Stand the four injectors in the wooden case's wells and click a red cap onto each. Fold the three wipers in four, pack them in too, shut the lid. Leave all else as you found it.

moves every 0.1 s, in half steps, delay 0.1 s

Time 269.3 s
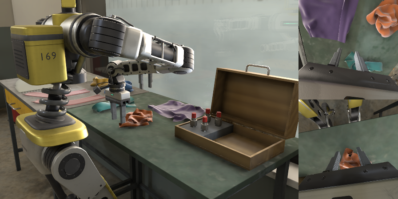C516 R465608530500600500434500576046e525540492 L494589595500600500417500444040e424520604

hold
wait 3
R501504501
R501510501
R504518501
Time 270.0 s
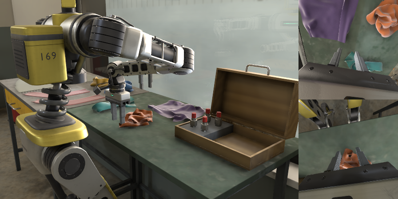C516 R466609530500600500434500575046e525540492 L494589595500600500417500444040e424520604

R504522501
R503520503
R501518501
R501514501
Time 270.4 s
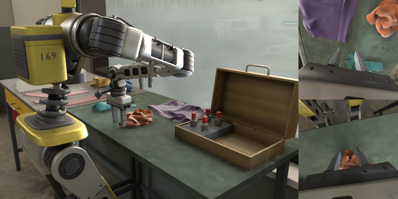C516 R466613531500600500434500576046e525542491 L494589595500600500417500444040e424520604

R501510501
R501506501
R500502500
hold
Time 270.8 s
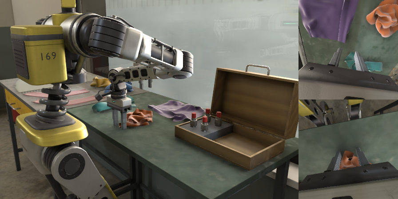C516 R467615531500600500434500575046e524543491 L494589595500600500417500444040e424520604

hold
R500502500
R500504500
R500506500
R500506500
R500508500500500500493
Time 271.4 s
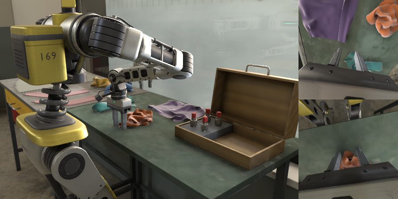C516 R467615531500600500434500575046e524543491 L494589595500600500417500444040e424520604

hold
R500506500
hold
R500506500500500500493
hold
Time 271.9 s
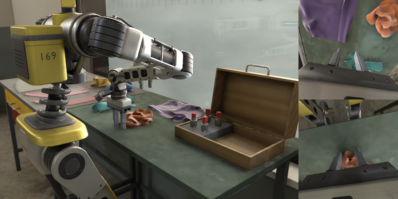C516 R467615531500600500434500575032e524543491 L494589595500600500417500444040e424520604

hold
hold
R501504499
hold
hold
R500506500
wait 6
R501504499
hold
hold
R500506500
hold
hold
hold
hold
hold
R501504499
hold
R500506500
hold
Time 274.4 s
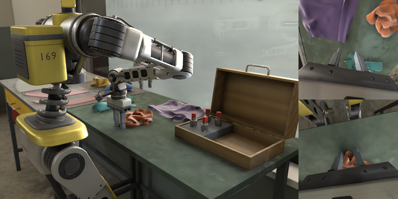C516 R467615531500600500434500575032e524543491 L494589595500600500417500444040e424520604

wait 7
R501504499
hold
R500506500
hold
hold
hold
hold
R501504499
hold
hold
R500506500
hold
hold
hold
hold
R501504499
R501504499500500500490
R501506499500500500490
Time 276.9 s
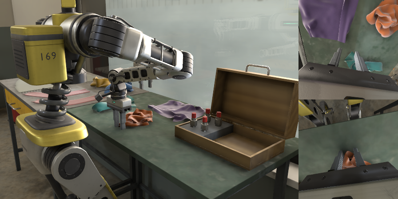C516 R467615531500600500434500575027e524543491 L494589595500600500417500444040e424520604

hold
R500506500500500500503
R500506500500500500495
hold
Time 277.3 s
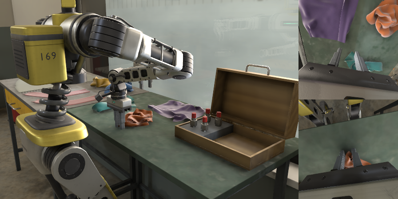C516 R467615531500600500434500575025e524543491 L494589595500600500417500444040e424520604

hold
hold
R501504499500500500492
hold
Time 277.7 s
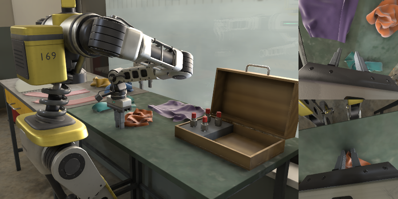C516 R467615531500600500434500575009e524543491 L494589595500600500417500444040e424520604

R500504500
hold
R500506500
hold
R500506500500500500495
hold
R500504500
hold
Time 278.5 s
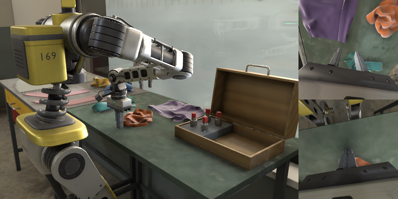C516 R467615531500600500434500575003e524543491 L494589595500600500417500444040e424520604

R500506500
hold
hold
R500504500
hold
hold
R500506500
hold
hold
hold
R500504500
hold
hold
R500506500
hold
hold
R500504500
hold
hold
R500506500
hold
hold
hold
R500504500
hold
R500506500
hold
hold
hold
R500504500
hold
R500506500
hold
hold
hold
R500504500
hold
hold
R500506500
hold
hold
hold
R500504500
hold
hold
R500506500
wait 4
R500500500
hold
hold
hold
R500500500500500500504
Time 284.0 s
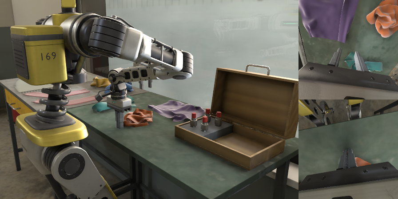C516 R467615531500600500434500575003e524544491 L494589595500600500417500444040e424520604

hold
R500500500500500500495
hold
hold
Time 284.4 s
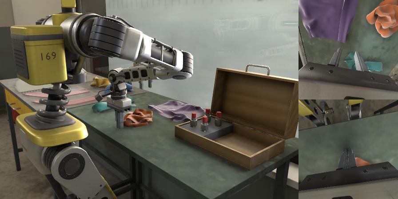C516 R467615531500600500434500575002e524543491 L494589595500600500417500444040e424520604

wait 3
R501494499 L494500497500498500500
R503488494 L487500493500494500500
R504476493 L481500491500490500500
R507468490 L475500488500486500500
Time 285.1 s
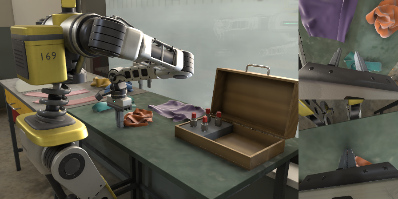C516 R467613530500600500434500575002e526542490 L492589594500600500419500441040e421519605

R512466487500496500500 L470500486500484500500
R516470482500492500500 L467498483500482500500
R522476477499486499500 L467498483500482500500
R526482475499484499500 L467500483500482500500
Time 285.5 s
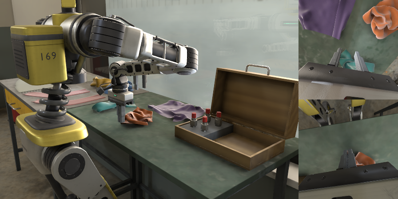C516 R470606527500600500431500573002e530538487 L485588591500600500427500431040e415519606

R527486476499482501500 L467500483499482501500
R527486476499482501500 L467500483499482501500
R529486475500482500500 L467500483500484500500
R529486475500482500500 L467500483500484500500
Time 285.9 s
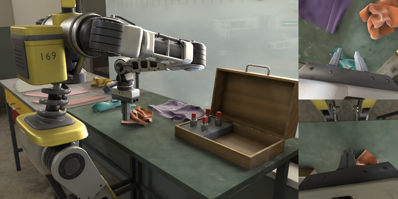C516 R476603521500600500422500563002e535534480 L478588587500600500437500422040e409519607

R527486473500482500500 L467498483500482500500
R526486475500482500500 L468498484500482500500e477490501
R527486476500482500500 L467500483499482501500e475492501
R529486475499482499500 L467500483499482501500
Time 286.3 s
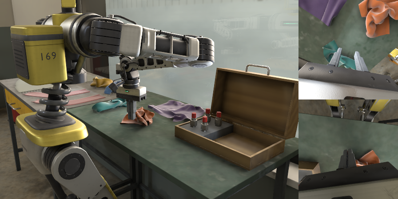C516 R482600516500600500414500551002e540529473 L471588583501600500448501414040e403518607

R529486475499482499500 L467500483500482500500
R527486476500482500500 L467500483500482500500
R527486476500484500500 L467500483500484500500
R526486475500484500500 L467498483499484501500
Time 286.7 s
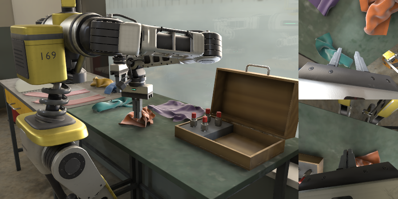C516 R488597510500600500408500539002e543525465 L463588580501600500460500408040e397519607

R523486478500484500500 L473498485499484501500
R521488484500486500500 L478500488500486500500
R515494487499490499500 L483500492500492500500
R511496491499494499500 L487500493500494500500
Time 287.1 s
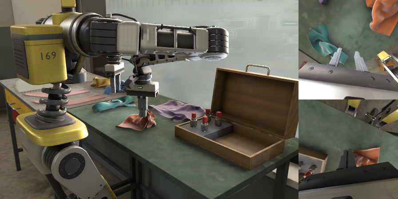C516 R493594506500600500404500529002e545522458 L458588577500600500471500404040e393519607

L493500496
R501498499
hold
hold
hold
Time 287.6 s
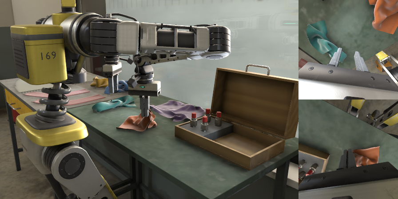C516 R494593505501600500404501528002e545522457 L456588576500600500472500404040e392519606

R501500499500496500500 L504502490
R504500498501494501500 L506504479
R506500497501490501500e503490491 L507504466
R504500496500486500500 L510506457
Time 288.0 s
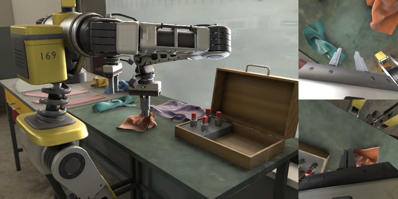C516 R495593504500600500403500523002e545521456 L457588572500600500472500404040e395520607

R504498496500486500500 L512508449e554502501
R507498495500484500500 L515508443e559502501
R508498494500482500500 L516508441500498500500
R507498495500484500500 L515508440
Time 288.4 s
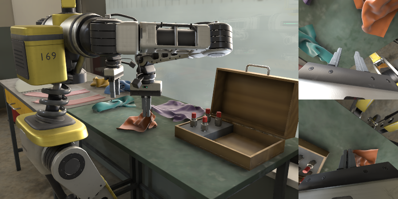C516 R496593503500600500401500511002e545520454 L460590560500600500473500404040e408521607

R507498495500484500500 L515508440
R507498495500482500500 L513508441499500501500
R507498495500482500500 L515510443
R507498495500484500500 L516512444
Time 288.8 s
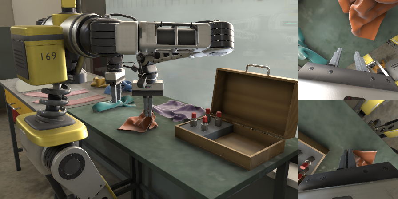C516 R497593502500600500400500498002e546519452 L463592547500600500473500404040e422525604

R508498494500484500500 L514518447
R508498494500484500500 L514524450
R507498495500482500500 L512534454500500500500
R507498495500482500500 L513538460
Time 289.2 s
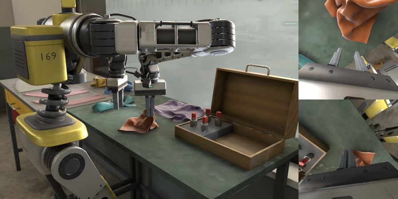C516 R499592501500600500401500486002e546518450 L466598536499600500473500404040e434531599

R504498496500486500500 L510536466
R504500496500488500500 L507532471
R503500497500490500500 L506524479
R503498500 L505516486e515506490
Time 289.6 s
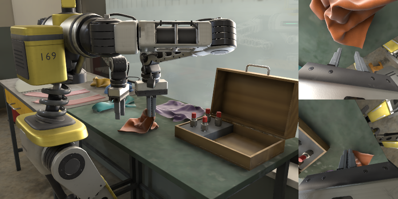C516 R500592500500600500403500477002e546517448 L468604529499600500473500404040e440537594

R501498499500498500500 L501508493
L501502499
R500500500
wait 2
L501502496
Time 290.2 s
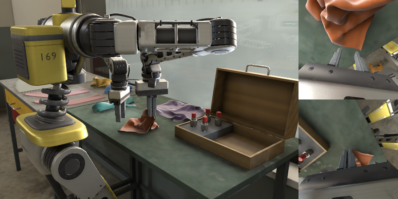C516 R500592500500600500403500476002e546517448 L468606528499600500473500404040e441537593

L503504491500498500500
L504506484503496500500
L506508479503496500500
L508510474501496499500
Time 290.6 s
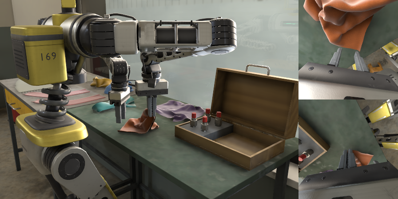C516 R500592500500600500403500476002e546517448 L469607525499600501475501403040e444539591

L509510470501494499500
L507514471503494500500
L506520479
L502522489500498500500
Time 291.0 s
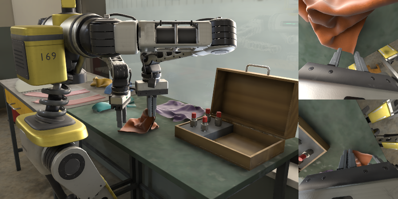C516 R500592500500600500403500476002e546517448 L471610519500600503479503402040e449543585

L500522494
L501520499
L500514500
L500508500
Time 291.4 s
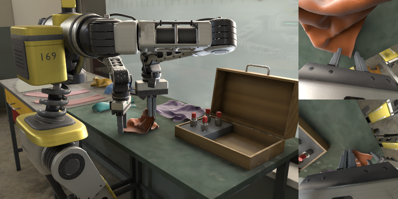C516 R500592500500600500403500476002e546517448 L471614518500600502480502402040e448545584

hold
hold
hold
L500502500
hold
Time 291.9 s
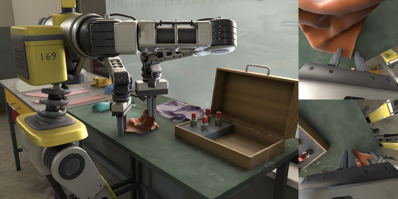C516 R500592500500600500403500476002e546517448 L471615518500600502480502402040e448545584

L500502500
L500502500500500500493
L500502503
L500502506500500500493
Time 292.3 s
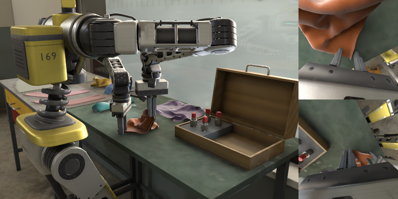C516 R500592500500600500403500476002e546517448 L471615519500600502479502402028e448546584

L502502507
L502504507500500500493
L502504507
L500504508500500500494
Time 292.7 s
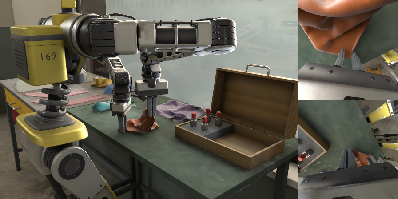C516 R500592500500600500403500476002e546517448 L471615520500600502479502402021e448545585

L500504508
L500504508500500500495
L502506507
L500506506
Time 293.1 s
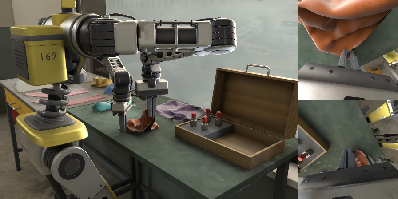C516 R500592500500600500403500476002e546517448 L471615521500600502479502402010e447545586

L500504506
L500504506500498500495
L500504506500498500495
L500504506500500500500
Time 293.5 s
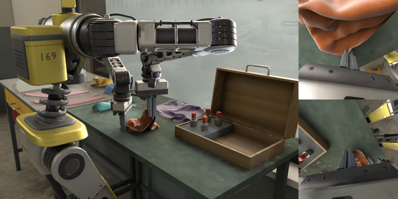C516 R500592500500600500403500476002e546517448 L472615522500600502480502402003e446544587

L500504506
hold
L500506503
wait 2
L500500500
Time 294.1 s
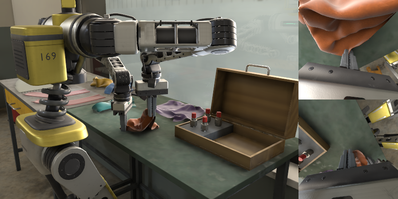C516 R500592500500600500403500476002e546517448 L472615523500600502479502402003e446544587

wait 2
R500500500
L500500500500500500504
hold
L500500500500500500495
hold
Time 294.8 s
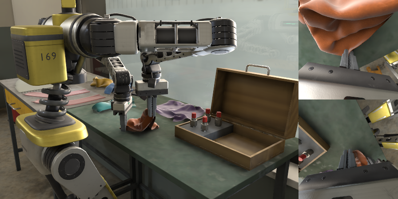C516 R500592500500600500403500476002e546517448 L472615523500600503480503402004e446544587

hold
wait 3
R500496500500496500500 L499496504501504499500
R501490501501494499500 L497488509501510499500
R500482503504490496500 L498476511503516497500
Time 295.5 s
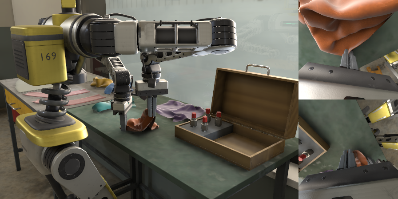C516 R500591500500600500403500474002e546517448 L472614523501600503477503403002e446543588

R500478503504488493500 L498466511504520496500
R499474504505486491500 L495458514506522497500
R500470506505484491500 L494454516506524497500
R502468507505484491500 L496452516505526494500
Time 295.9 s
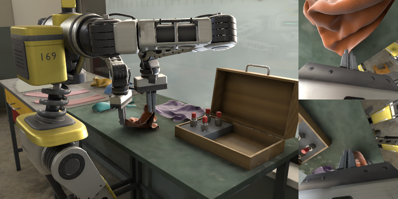C516 R500586501505600504406506465002e546513448 L471606526504600506463507407002e446536590

R502466510505484491500 L498452517505528494500
R503464514504486490500 L498448520506528497500
R506460517504488490500 L499446524506524497500
R508458518505490491500 L501444528507518495500
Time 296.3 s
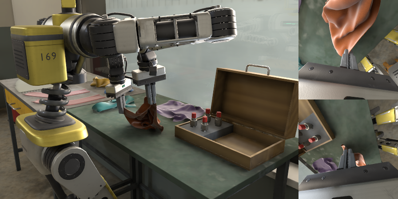C516 R501577504512599509412515455002e545508450 L470594531510599508444513418002e444527594

R509456522505492491500 L501440531508514494500e482446516
R509454525504492490500 L506436535510512493500e478442518
R511454526504492490500 L507434539508510494500
R511452526507490490500e490468507 L507434539508510494500
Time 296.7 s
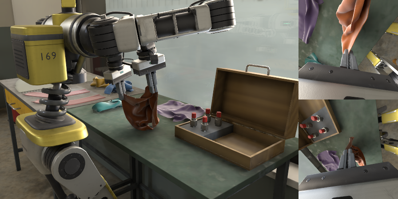C516 R503567509519597514416523450002e544501452 L471580539516598513437520425002e438515598

R511452526507490490500e490466505 L509432541510510493500
R512454528505492491500e490468505 L509432541510510493500
R515458531505492491500e492476506 L509432541508510494500
R517460535505492491500 L512436543508510494500
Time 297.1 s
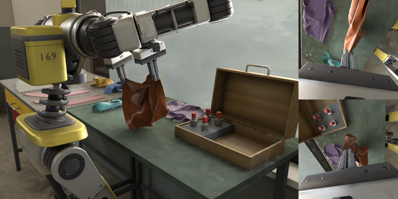C516 R506558514524595519421530446002e542495453 L473566546522596517433528431002e428505602

R517462535504494490500 L514440546508508494500
R520466537504496493500 L519446550508508494500
R521470539504498493500 L523450554508508494500
R523472540504498493500 L528456558508508494500
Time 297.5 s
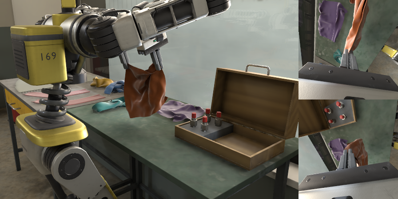C516 R510550522528593522425536444002e541491456 L476554557527594521430534437002e418501604

R524474542503496494500 L531464561508506494500
R521478539504498496500 L530470555507504495500
R518482530504498496500 L526476546506504497500
R512486522 L520482535506504497500
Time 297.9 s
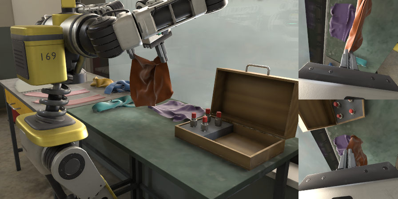C516 R515545531532591525428540444002e540490459 L483546569531592524429540442002e413501605

R508490515 L514488524
R506494508501500499500 L508494512
R503498503 L503498503501500499500
L500500500
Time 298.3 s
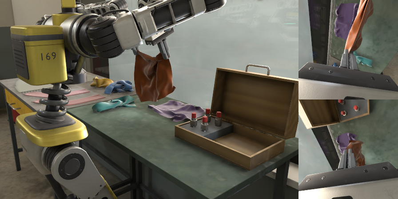C516 R516543534533591526428542444002e539490460 L485544573533591526429542444002e412501605

hold
hold
hold
hold
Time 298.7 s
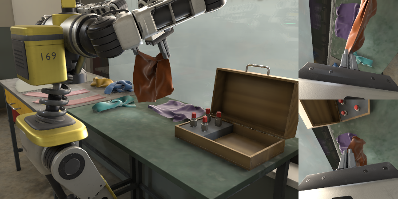C516 R516543534533591526428542444002e540490460 L485544573533591526429542444002e412501605

hold
hold
hold
hold
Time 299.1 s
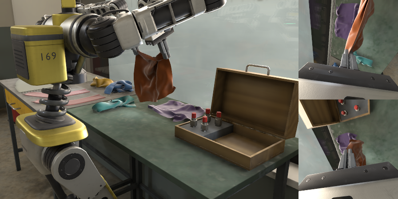C516 R516543534533591526428542444002e540490460 L485544573533591526429542444002e412501605

hold
hold
hold
hold
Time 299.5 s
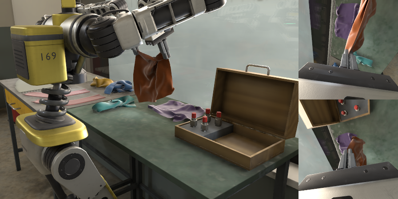C516 R516543534533591526428542444002e540490460 L485544573533591526429542444002e412501605

hold
hold
hold
hold
